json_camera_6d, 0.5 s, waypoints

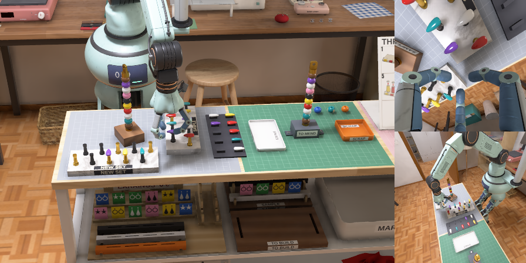R -88 6 1619, -2 84 54, 48 48 -73, 34, tips 0 -26 133, 22 12 132, -21 13 133. Base. Camera 965, 1 -84 -54
{"arm": {"position": [-0.088, 0.006, 1.619], "rotation": [0.876, -0.249, 0.414, 0.482, 0.484, -0.730], "gripper": 0.034, "thumb": [0.000, -0.026, 0.133], "index": [0.022, 0.012, 0.132], "middle": [-0.021, 0.013, 0.133]}, "base": [0.000, 0.000, 0.000]}

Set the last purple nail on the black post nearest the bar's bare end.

{"arm": {"position": [0.016, -0.042, 1.695], "rotation": [0.997, 0.053, -0.049, -0.070, 0.540, -0.839], "gripper": 0.034, "thumb": [0.000, -0.026, 0.133], "index": [0.021, 0.012, 0.132], "middle": [-0.021, 0.012, 0.132]}, "base": [0.000, 0.000, 0.000]}
